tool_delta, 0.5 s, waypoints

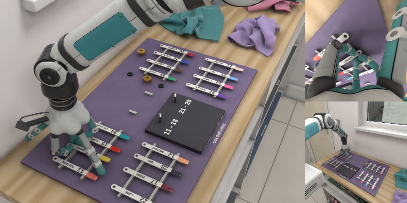R -194 698 608, 1 100 0, 48 0 88, 12, tips 0 -12 133, 110 -36 132, 8 12 133, -9 13 131, -109 -35 132. Base. Camera 713, 0 67 74, 100 -1 0

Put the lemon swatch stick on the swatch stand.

R488518452503500500488t500503498i495502504m498496499r501498500l508503507
